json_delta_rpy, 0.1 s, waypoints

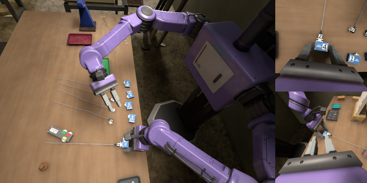R 581 46 169, -25 78 -57, 95 31 0, 27. L 551 168 18, 48 -16 -87, -31 -95 0, 61. Camera 625 302 705, -25 -48 -84, -95 30 11

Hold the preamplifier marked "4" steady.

{"right": {"position": {"x": 0.1, "y": -0.2, "z": 0.1}, "rotation": {"roll": 0.1, "pitch": -0.2, "yaw": 0.0}}, "left": {"rotation": {"roll": 0.1, "pitch": 0.1, "yaw": 0.4}, "grip": 0.22}}
